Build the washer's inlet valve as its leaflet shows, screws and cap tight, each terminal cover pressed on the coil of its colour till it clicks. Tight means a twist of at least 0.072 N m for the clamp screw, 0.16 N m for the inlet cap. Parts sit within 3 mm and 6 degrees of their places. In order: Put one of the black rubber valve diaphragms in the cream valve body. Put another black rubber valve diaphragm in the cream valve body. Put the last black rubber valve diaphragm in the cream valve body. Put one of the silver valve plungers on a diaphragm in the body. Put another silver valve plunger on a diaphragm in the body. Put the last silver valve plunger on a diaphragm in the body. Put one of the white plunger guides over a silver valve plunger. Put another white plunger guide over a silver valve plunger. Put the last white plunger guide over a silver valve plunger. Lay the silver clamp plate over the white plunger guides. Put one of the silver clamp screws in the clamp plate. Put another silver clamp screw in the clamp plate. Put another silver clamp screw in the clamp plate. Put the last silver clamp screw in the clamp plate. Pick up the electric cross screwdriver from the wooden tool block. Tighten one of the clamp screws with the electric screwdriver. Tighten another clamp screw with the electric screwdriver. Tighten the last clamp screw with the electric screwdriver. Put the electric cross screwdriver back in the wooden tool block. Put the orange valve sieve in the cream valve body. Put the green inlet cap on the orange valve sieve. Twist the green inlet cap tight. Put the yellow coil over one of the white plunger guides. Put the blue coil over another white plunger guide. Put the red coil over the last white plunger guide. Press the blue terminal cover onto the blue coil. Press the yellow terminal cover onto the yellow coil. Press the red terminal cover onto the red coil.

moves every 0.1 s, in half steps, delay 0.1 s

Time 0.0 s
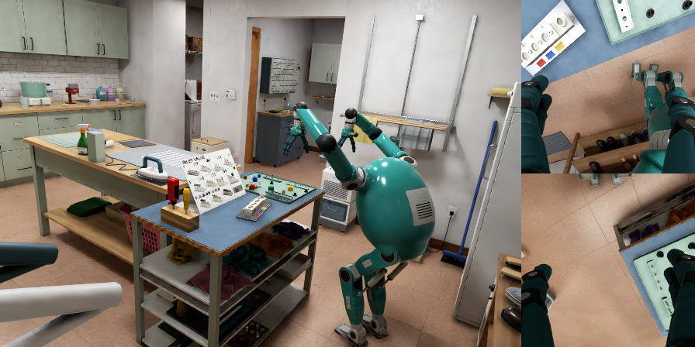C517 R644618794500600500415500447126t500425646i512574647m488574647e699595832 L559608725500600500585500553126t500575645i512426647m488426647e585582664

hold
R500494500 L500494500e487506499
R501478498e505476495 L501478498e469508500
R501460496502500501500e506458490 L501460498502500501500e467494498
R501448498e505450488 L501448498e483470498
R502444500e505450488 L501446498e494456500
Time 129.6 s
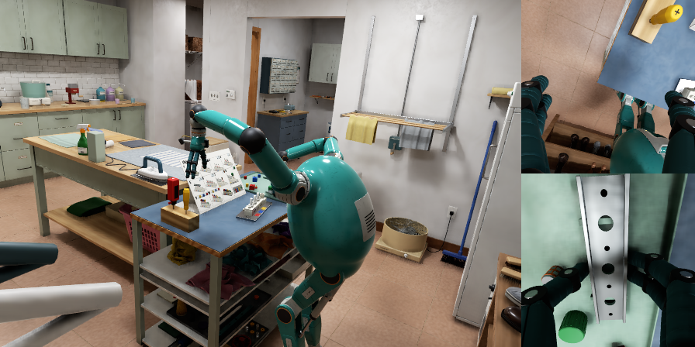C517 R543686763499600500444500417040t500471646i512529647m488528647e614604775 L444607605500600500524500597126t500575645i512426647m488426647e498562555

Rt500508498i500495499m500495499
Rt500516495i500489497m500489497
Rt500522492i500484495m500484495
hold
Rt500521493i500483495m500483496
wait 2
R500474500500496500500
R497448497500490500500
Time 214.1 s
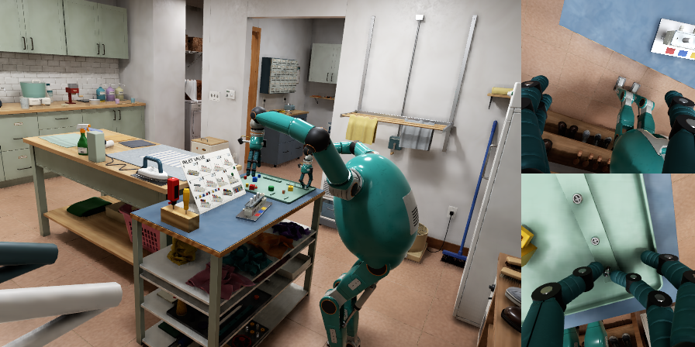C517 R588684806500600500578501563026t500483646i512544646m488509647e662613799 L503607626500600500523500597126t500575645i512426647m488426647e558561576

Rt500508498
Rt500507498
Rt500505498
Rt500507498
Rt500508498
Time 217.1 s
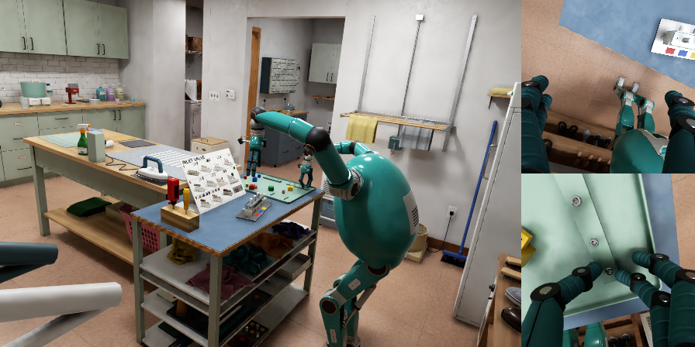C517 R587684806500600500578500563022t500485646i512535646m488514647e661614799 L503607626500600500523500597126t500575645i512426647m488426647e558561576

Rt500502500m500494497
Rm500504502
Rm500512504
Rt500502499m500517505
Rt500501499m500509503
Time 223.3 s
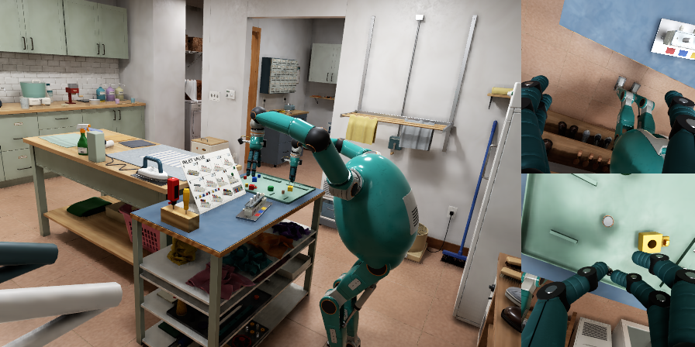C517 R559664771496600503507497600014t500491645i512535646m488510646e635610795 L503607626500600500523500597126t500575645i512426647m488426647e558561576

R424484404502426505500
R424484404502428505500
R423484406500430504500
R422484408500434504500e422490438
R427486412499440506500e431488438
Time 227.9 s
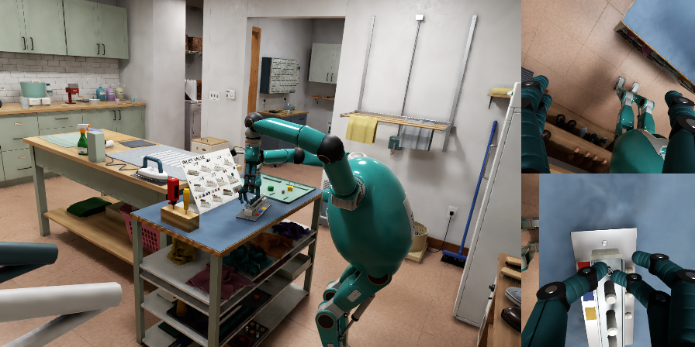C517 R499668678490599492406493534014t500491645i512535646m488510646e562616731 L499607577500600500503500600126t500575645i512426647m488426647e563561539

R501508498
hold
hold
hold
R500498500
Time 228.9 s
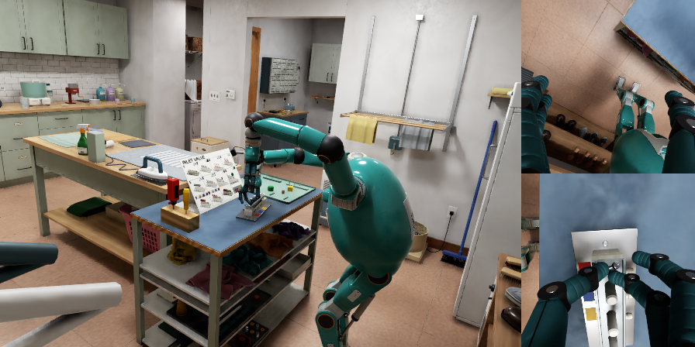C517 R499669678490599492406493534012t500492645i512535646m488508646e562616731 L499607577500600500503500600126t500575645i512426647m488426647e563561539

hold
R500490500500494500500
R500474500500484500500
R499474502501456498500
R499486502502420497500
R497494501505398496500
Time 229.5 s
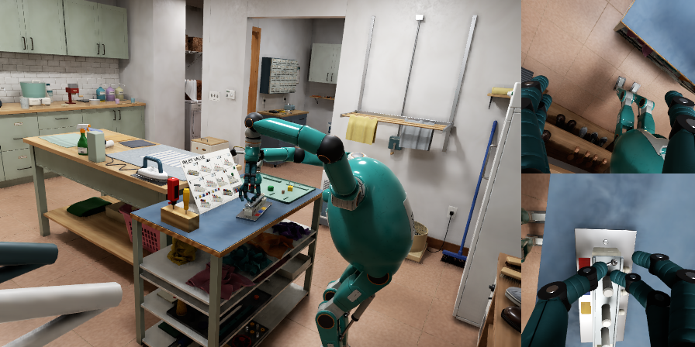C517 R499665678491599491402493519014t500491646i512535646m488509647e561614731 L499607577500600500503500600126t500575645i512426647m488426647e563561539

R497496501506390499500
R497496501506390499500e492488477
R497496501504390501500
R499496502504390501500
R499496502504392501500
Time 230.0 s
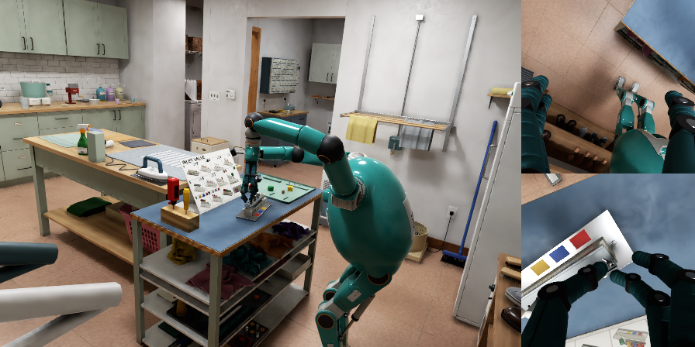C517 R499663678501600492430495428014t500491646i512535646m488509647e559613725 L499607577500600500503500600126t500575645i512426647m488426647e563561539

R499496502505392503500
R498498503504390505500e497488493
R499498502502390504500
R498496503502392504500
R499496502501392503500
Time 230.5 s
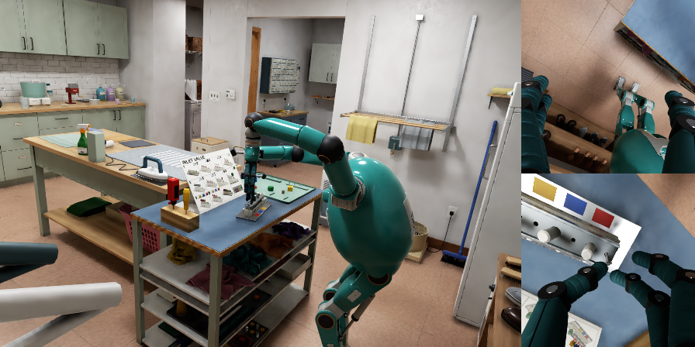C517 R498663679503600498524498403014t500491646i512535646m488509647e558611722 L499607577500600500503500600126t500575645i512426647m488426647e563561539

R498496503499392504500
R499498502499422504500
R499500502499466502500
R500500500
Re500492500
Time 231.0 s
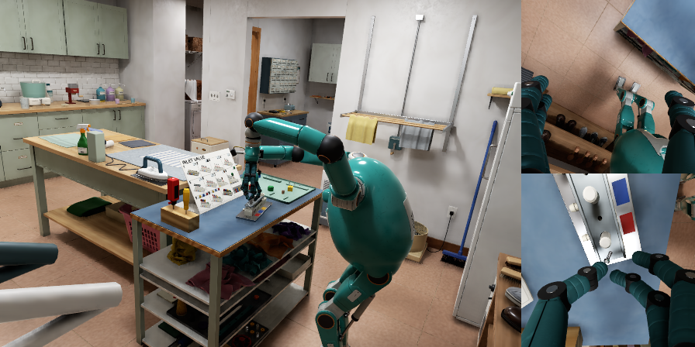C517 R498662680500600499584500445014t500491646i512535646m488509647e559611723 L499607577500600500503500600126t500575645i512426647m488426647e563561539

hold
hold
R499504502502510501500
R496506502502518501500
R497504501500514500500
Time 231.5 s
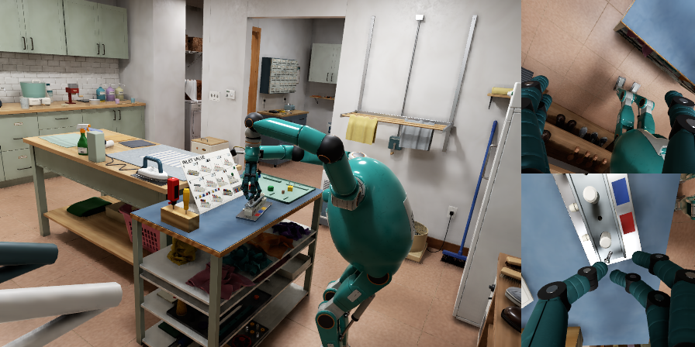C517 R498662680500600500582500443014t500491646i512535646m488509647e559610723 L499607577500600500503500600126t500575645i512426647m488426647e563561539

R500502500500506500500
hold
hold
Rm500501500
Rt500491503i500506502m500510503
Rt500470506i500518503m500530506
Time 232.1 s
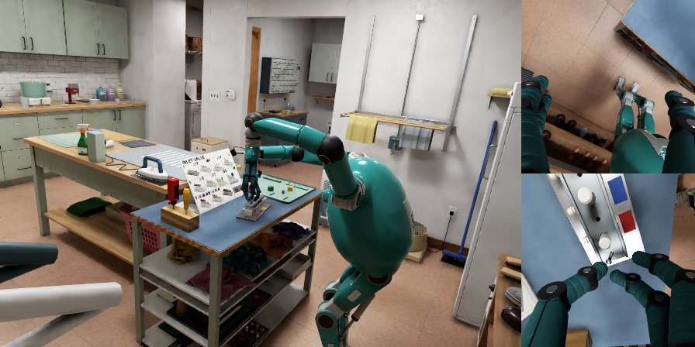C517 R498663680500600500578500438014t500491646i512535646m488509647e559611723 L499607577500600500503500600126t500575645i512426647m488426647e563561539

Rt500450504i500526502m500550503
Rt500449498i500532498m500552497
Rt500462494m500537494
Rt500479494
hold
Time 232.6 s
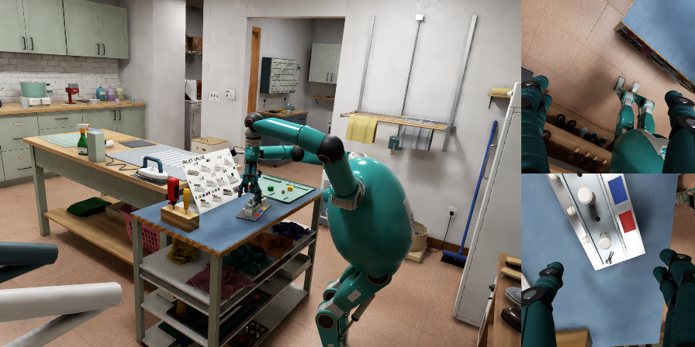C517 R498663680500600500578500438118t500433649i512569648m488567649e559611723 L499607577500600500503500600126t500575645i512426647m488426647e563561539

Rt500497499
Rt500504500i500496500m500497500
Rt500513500i500488500m500488500
hold
Rt500509499i500489499m500491499
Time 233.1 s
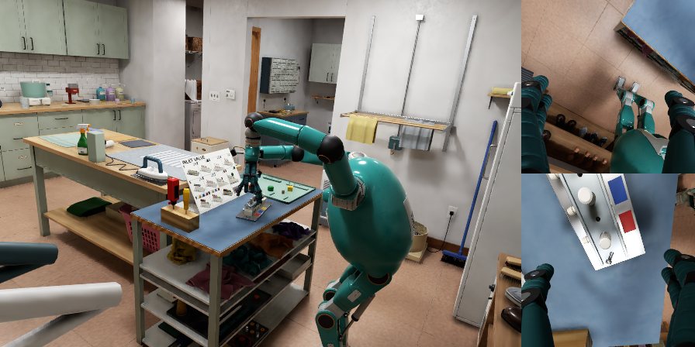C517 R498663680500600500578500438120t500430647i512567647m488568648e559611723 L499607577500600500503500600126t500575645i512426647m488426647e563561539

Rt500507499i500489499m500491499
Rt500506500i500489500m500490500
Rt500506500i500488500m500489500
Rt500507500i500487495m500488499
Rt500508500i500488491m500489495
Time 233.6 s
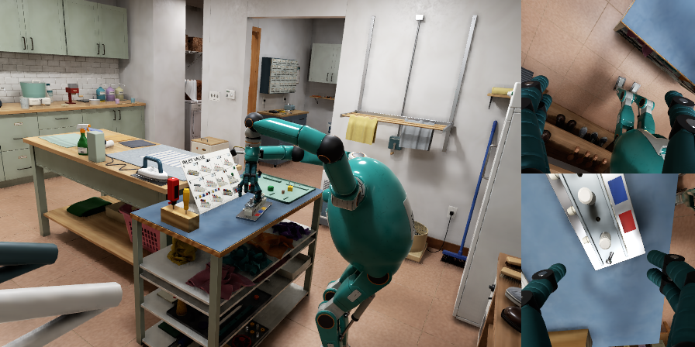C517 R498663680500600500578500438090t500443646i512549647m488552647e559611723 L499607577500600500503500600126t500575645i512426647m488426647e563561539

Rt500508500i500487485m500488489
Rt500508498i500489489m500487486
Rt500509494i500489493m500489489
Rt500509491i500490498m500490494
Rt500511487i500487499m500491498
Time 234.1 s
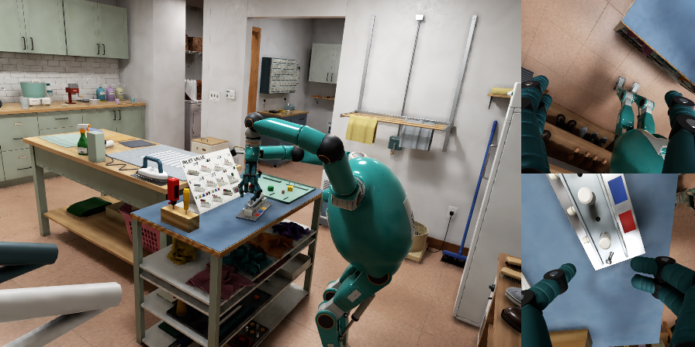C517 R498663680500600500578500438056t500456643i512529631m488531633e559611723 L499607577500600500503500600126t500575645i512426647m488426647e563561539

Rt500511489i500489500m500487499
Rt500509493i500495500m500489500
Rt500507498i500496500m500495500
Rt500505500i500498500m500497500
Rt500505500m500498500
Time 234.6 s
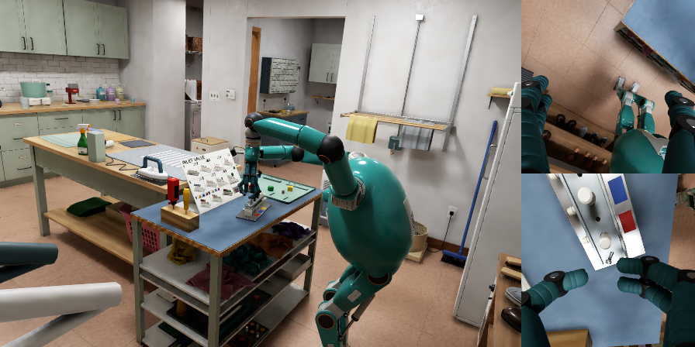C517 R498663680500600500578500438027t500472629i512516631m488516631e559611723 L499607577500600500503500600126t500575645i512426647m488426647e563561539

Rt500508500
Rt500507500
Rt500506500
Rt500501500
Rt500503498i500497499m500497499
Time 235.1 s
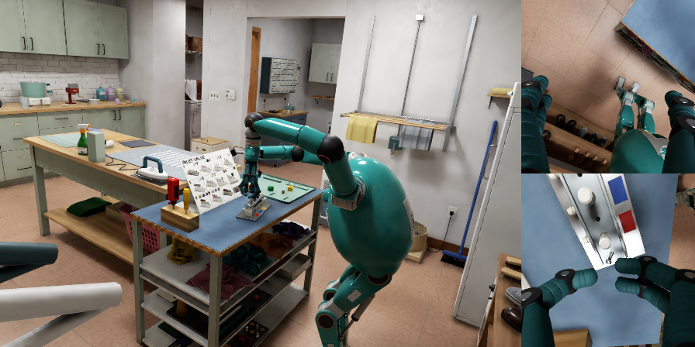C517 R498663680500600500578500438017t500481630i512515631m488515631e559611723 L499607577500600500503500600126t500575645i512426647m488426647e563561539

Rt500503500i500499500m500499500
Rt500504499i500497499m500497499
Rt500501500i500501500m500501500
hold
Rt500499501
R500502500
R500514500
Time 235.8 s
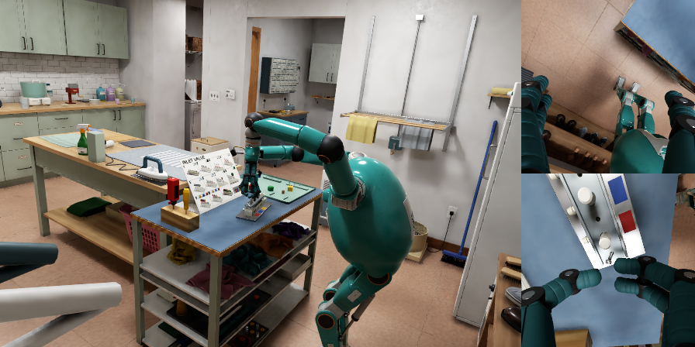C517 R498663680500600500578500438012t500484629i512514630m488514630e559611723 L499607577500600500503500600126t500575645i512426647m488426647e563561539

R500526500
R500532500
R498532499
R498530499
R500524500501500498500
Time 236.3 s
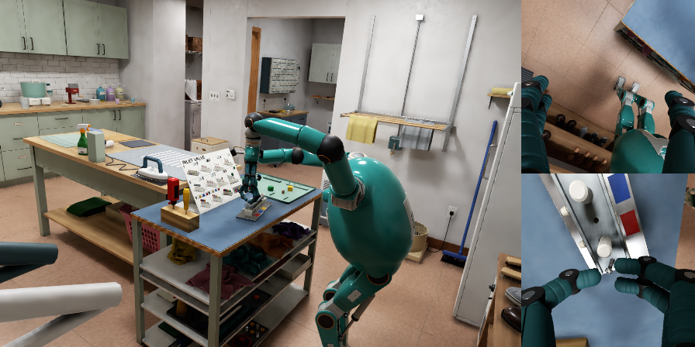C517 R497670680500600500578500438013t500484630i512514630m488514630e559614723 L499607577500600500503500600126t500575645i512426647m488426647e563561539

R502514501
hold
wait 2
R500502500
hold
R500504500
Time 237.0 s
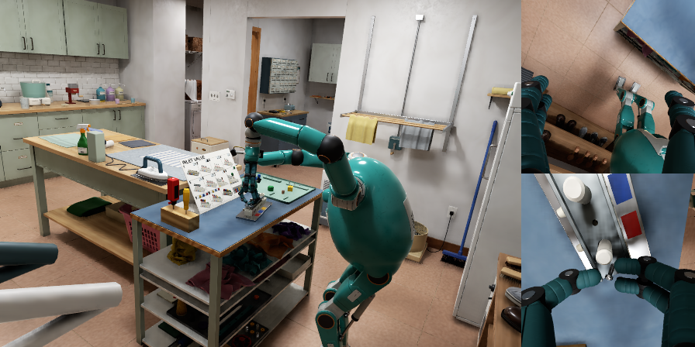C517 R498672680500600500578500438013t500484630i512514630m488514630e559616723 L499607577500600500503500600126t500575645i512426647m488426647e563561539

R498504499
R498504499
R500500500
hold
hold
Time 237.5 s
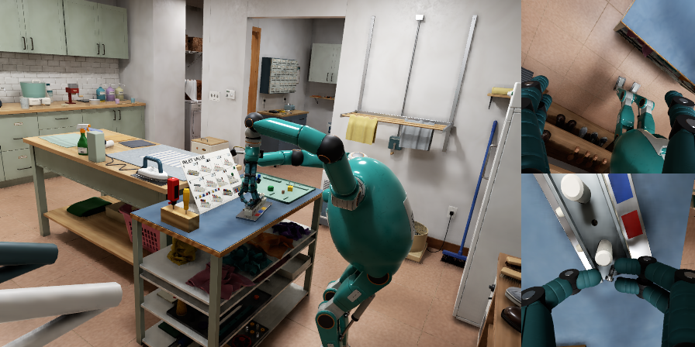C517 R498673680500600500578500438012t500484629i512514630m488514630e559616723 L499607577500600500503500600126t500575645i512426647m488426647e563561539

hold
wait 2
R500500500t500505500i500495500m500495500
hold
R501500498t500505500m500495500
Rt500504500i500495500m500495500
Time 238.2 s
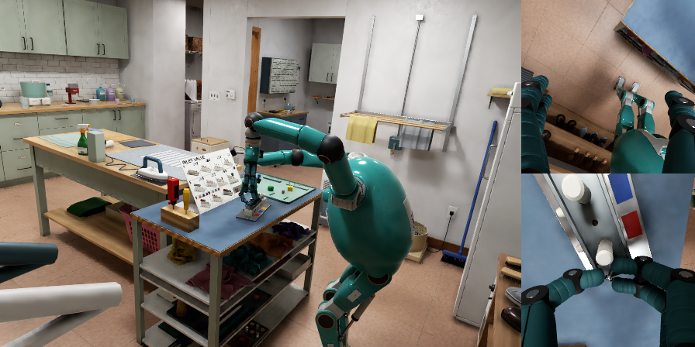C517 R498673680500600500578500438004t500489629i512510630m488510630e559616723 L499607577500600500503500600126t500575645i512426647m488426647e563561539

Rt500503500i500495500m500495500
Rt500498500i500495500m500500499
Rt500500499i500500499m500498499
Rt500502498i500501499m500498498
Rm500498499
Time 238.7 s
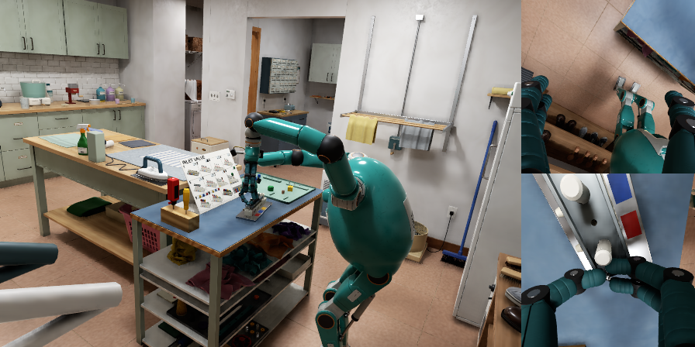C517 R498673680500600500578500438001t500489629i512506630m488508631e559616723 L499607577500600500503500600126t500575645i512426647m488426647e563561539

hold
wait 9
Rm500497499
hold
hold
R502498501i500499500
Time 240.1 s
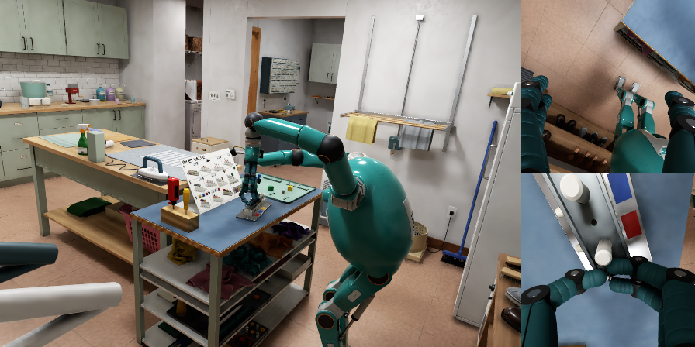C517 R498673679500600500578500438001t500490629i512507629m488508631e559616723 L499607577500600500503500600126t500575645i512426647m488426647e563561539

R503496502
R503496502
R504496501
R504496501
R505498503t500502499
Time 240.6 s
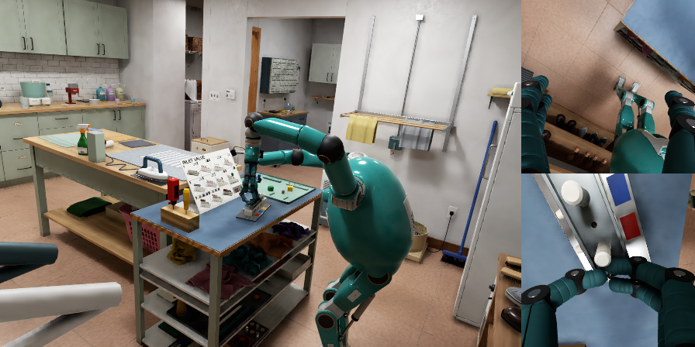C517 R498672680500600500578500438000t500490629i512506629m488508631e559616724 L499607577500600500503500600126t500575645i512426647m488426647e563561539

R505498503
R505498503
R505498503t500502500
R506500502
R506500502
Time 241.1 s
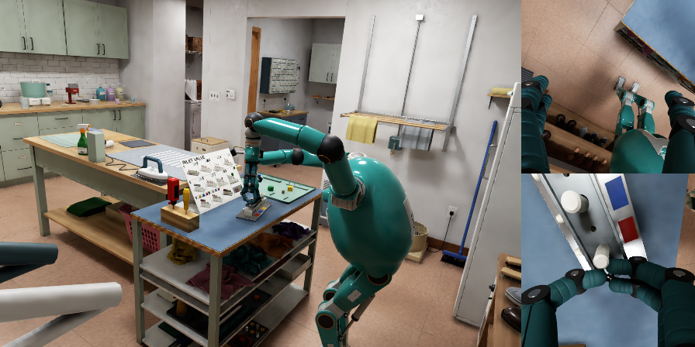C517 R500671681500600500578500438000t500490629i512506630m488508631e559616726 L499607577500600500503500600126t500575645i512426647m488426647e563561539

R505500503
hold
hold
hold
hold
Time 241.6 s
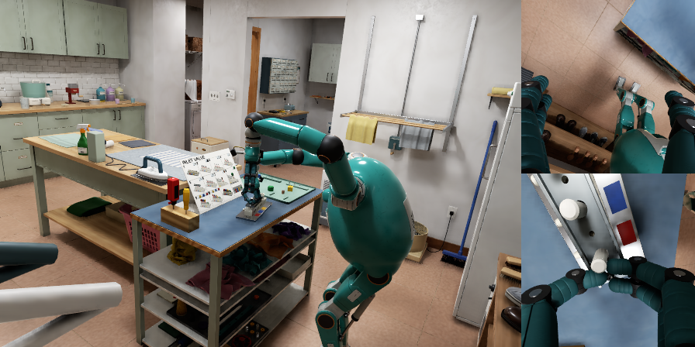C517 R501671681500600500578500438000t500490630i512506630m488508631e560616727 L499607577500600500503500600126t500575645i512426647m488426647e563561539

R499500497
R498500496
R498502496
R498502496
hold
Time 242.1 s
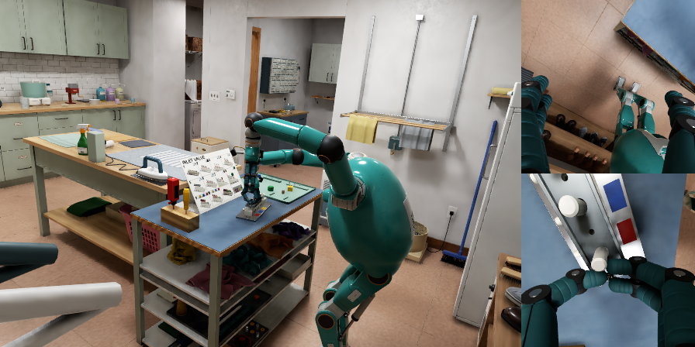C517 R500672681500600500578500438000t500490630i512506630m488508631e560616726 L499607577500600500503500600126t500575645i512426647m488426647e563561539

hold
Rt500502499
hold
hold
hold
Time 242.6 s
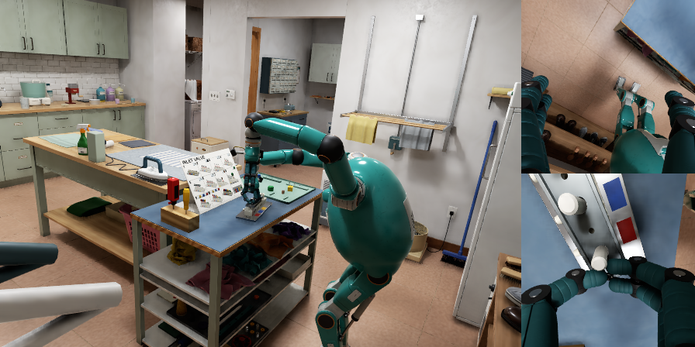C517 R500672680500600500578500438000t500490629i512506630m488508631e559616726 L499607577500600500503500600126t500575645i512426647m488426647e563561539

R501500498
R501498498
R500498500
hold
hold
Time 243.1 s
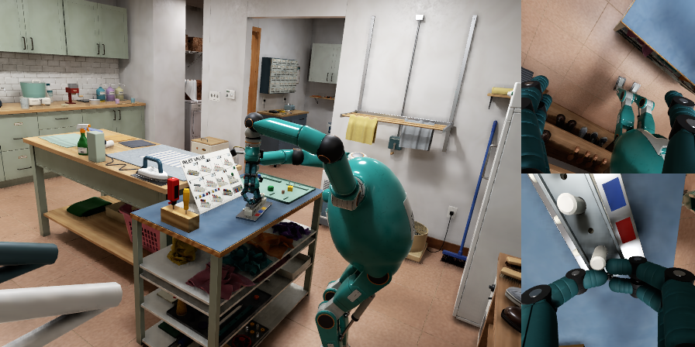C517 R500671680500600500578500438000t500490630i512506630m488508631e559616726 L499607577500600500503500600126t500575645i512426647m488426647e563561539

hold
R501498503
hold
R501500503m500497498
hold
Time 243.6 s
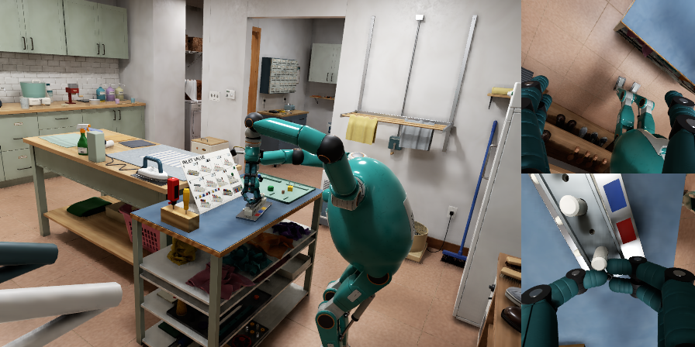C517 R500671681500600500578500438000t500491630i512506630m488508631e560616726 L499607577500600500503500600126t500575645i512426647m488426647e563561539

hold
hold
hold
hold
R500502500
hold
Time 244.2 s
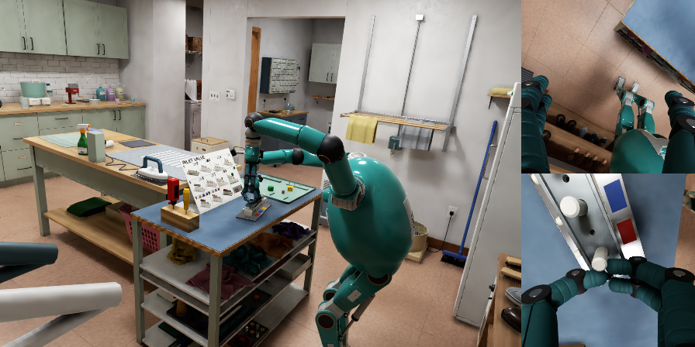C517 R500671681500600500578500438000t500491630i512506630m488508631e560616726 L499607577500600500503500600126t500575645i512426647m488426647e563561539

R500504500
hold
hold
R500500500
hold
hold
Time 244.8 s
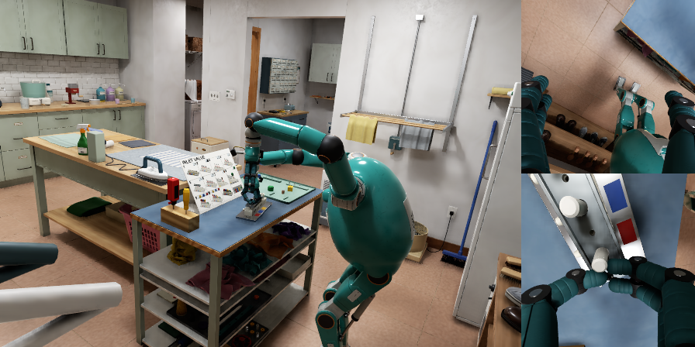C517 R500672681500600500578500438000t500491630i512506630m488508631e560616726 L499607577500600500503500600126t500575645i512426647m488426647e563561539

hold
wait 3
R500498500504500498500
R501498498511500495500
R499498497515500496500
R498498499516500494500
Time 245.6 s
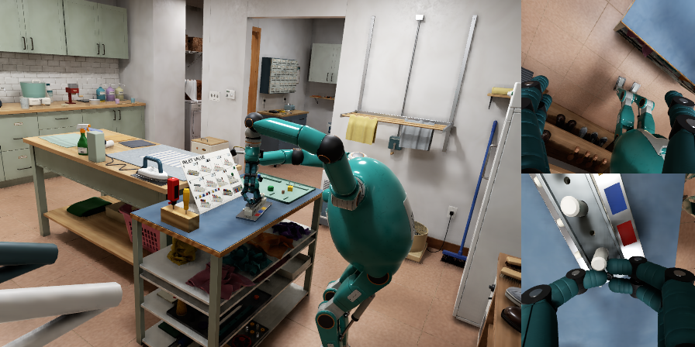C517 R500671681502600504578501438000t500491629i512506630m488508631e559615724 L499607577500600500503500600126t500575645i512426647m488426647e563561539

R498498499516500494500
R498498499513500495500
hold
R501500498503500499500
R500500500
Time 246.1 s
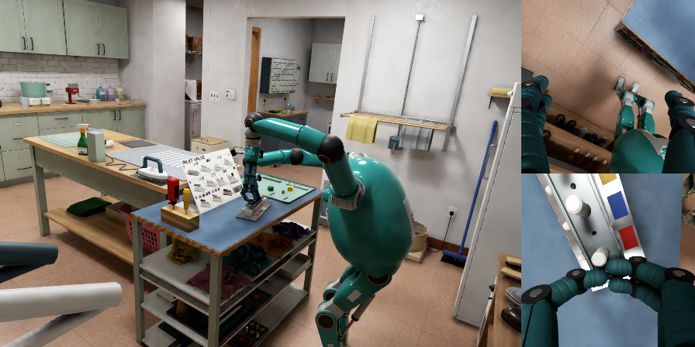C517 R500671681506599516578505438000t500491629i512506630m488507630e557614716 L499607577500600500503500600126t500575645i512426647m488426647e563561539

hold
hold
hold
R500500500493500503500
R503502499485500504500
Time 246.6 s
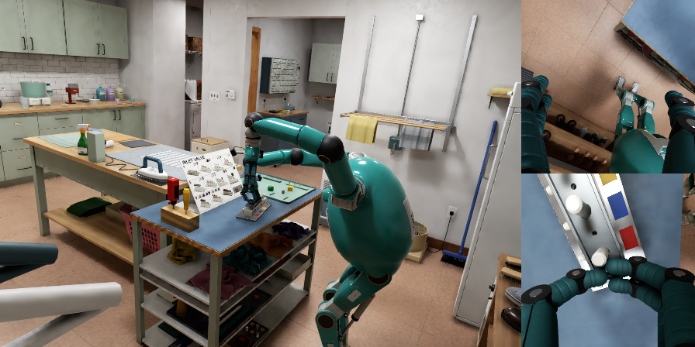C517 R500671681506599516578505438000t500491629i512506630m488507630e557614716 L499607577500600500503500600126t500575645i512426647m488426647e563561539

R503502499481500506500
R503502499483500507500
R502500497487500505500m500498500
R502502497491500503500m500499500
R501500498
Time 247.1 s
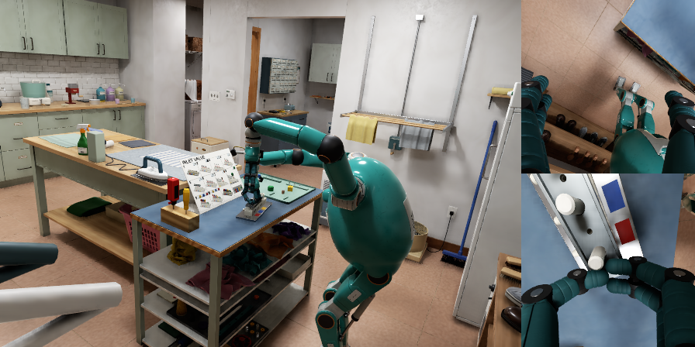C517 R501671680501600502578500438000t500492629i512506630m488505630e559616725 L499607577500600500503500600126t500575645i512426647m488426647e563561539

R500500500497500501500
hold
hold
R500482500
R500466500
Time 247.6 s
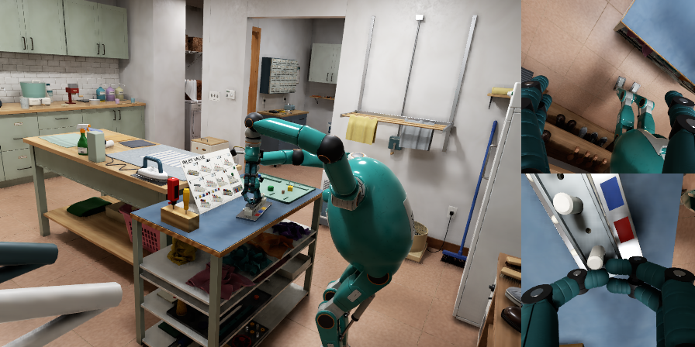C517 R501671680500600500578500438000t500492629i512506630m488505630e560617726 L499607577500600500503500600126t500575645i512426647m488426647e563561539

R499456494
R497462491
R496476492
R499492497
hold
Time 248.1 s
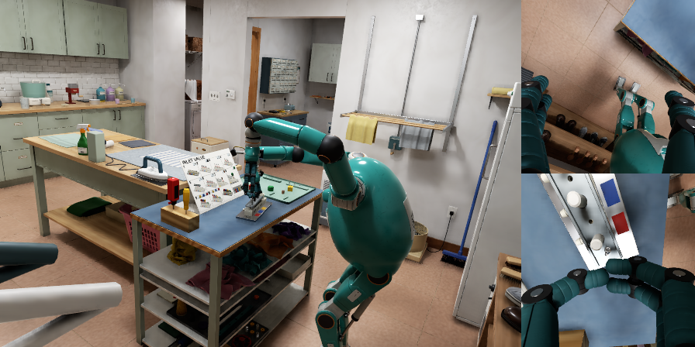C517 R500662678500600500578500438000t500492629i512506630m488505630e559612724 L499607577500600500503500600126t500575645i512426647m488426647e563561539

hold
R499500502500538500500
R499502502498576499500t500497501i500504501m500504501e501496503
R501502503497590498500t500490501i500510501m500511501
R501500503496592499500t500486501i500514501m500515501
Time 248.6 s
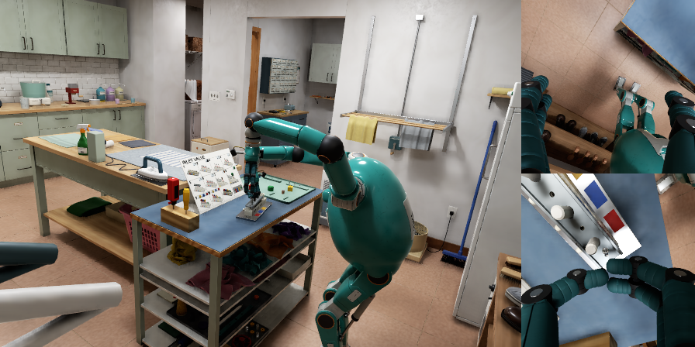C517 R500663679501600499552499414000t500491629i512508630m488507630e559612725 L499607577500600500503500600126t500575645i512426647m488426647e563561539

R501500503496592499500t500489500i500512500m500512500
R501502503497592501500t500494500i500507500
R501500503497592501500
R502500501496592502500e505498513
R502500501496592502500
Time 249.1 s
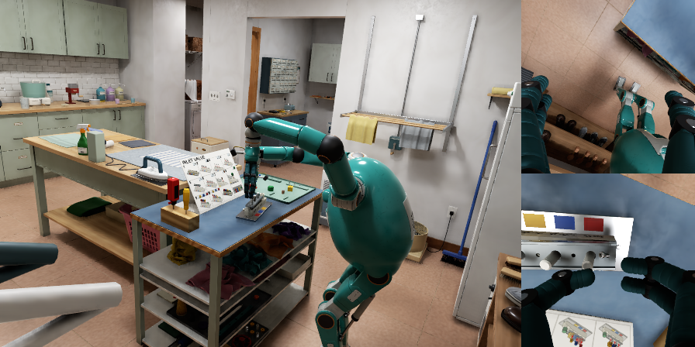C517 R500662679498600495469495405026t500478630i512521630m488521631e560613727 L499607577500600500503500600126t500575645i512426647m488426647e563561539

R501500503496586502500
R501502503499554502500
R500500500500520500500
hold
hold
